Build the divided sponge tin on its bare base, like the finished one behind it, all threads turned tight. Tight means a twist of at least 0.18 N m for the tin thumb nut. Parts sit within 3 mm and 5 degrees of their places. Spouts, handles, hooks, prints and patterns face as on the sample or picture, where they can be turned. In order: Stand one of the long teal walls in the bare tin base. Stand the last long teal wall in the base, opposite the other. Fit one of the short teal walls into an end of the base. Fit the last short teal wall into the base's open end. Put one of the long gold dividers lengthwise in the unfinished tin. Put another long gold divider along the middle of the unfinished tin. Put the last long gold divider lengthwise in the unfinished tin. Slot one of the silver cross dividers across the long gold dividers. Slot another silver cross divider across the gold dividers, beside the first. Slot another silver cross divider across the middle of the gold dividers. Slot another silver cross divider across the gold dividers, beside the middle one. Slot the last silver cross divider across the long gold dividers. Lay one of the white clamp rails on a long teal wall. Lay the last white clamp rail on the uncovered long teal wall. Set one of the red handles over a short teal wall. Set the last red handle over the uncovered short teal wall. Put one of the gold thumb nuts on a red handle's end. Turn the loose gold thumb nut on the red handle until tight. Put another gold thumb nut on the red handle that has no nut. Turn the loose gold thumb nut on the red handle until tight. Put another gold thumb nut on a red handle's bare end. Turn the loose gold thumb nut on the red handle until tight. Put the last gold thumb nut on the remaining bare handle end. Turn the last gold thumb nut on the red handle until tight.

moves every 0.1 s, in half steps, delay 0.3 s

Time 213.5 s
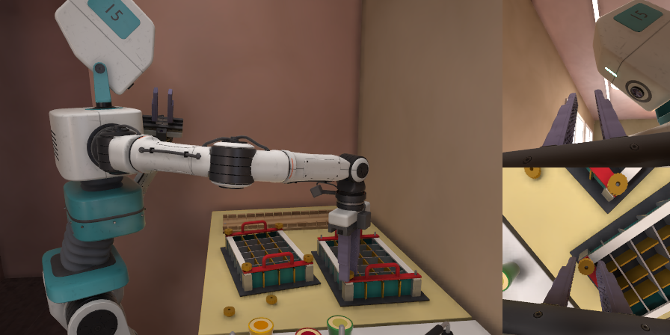C512 R557619462500600500546500589035e492540427 L437506533521425437402486483030e374612590

R500500500500436500500
R500500500500474500500
hold
hold
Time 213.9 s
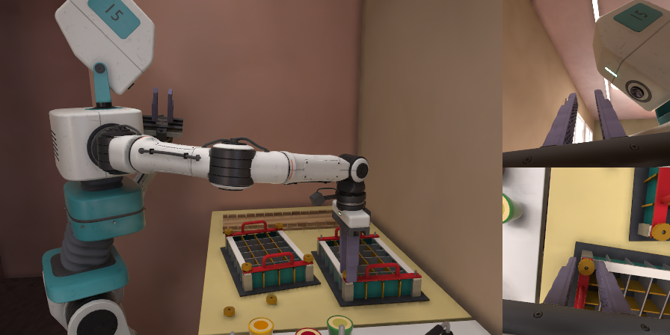C512 R557619462500600500482500598035e491541426 L437506533521426437402486483030e374612590

hold
hold
R500500500498500500490
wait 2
R500500500500544500500
R500500500500588500500
R500500500500604500500e502492500
